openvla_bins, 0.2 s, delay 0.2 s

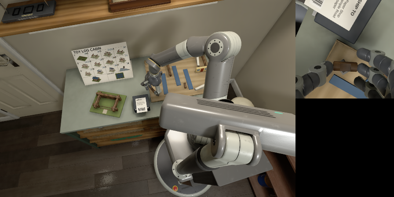R 38 -69 1150, -1 50 87, -57 -71 40, 43, tips 0 -33 176, 30 30 178, 0 33 179, -30 30 178. Base. Camera 1137, -7 -45 -89

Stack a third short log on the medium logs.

84 144 124 126 113 100 46 128 128 128 128 128 128 128 128 128 128 128 128 128 128 128
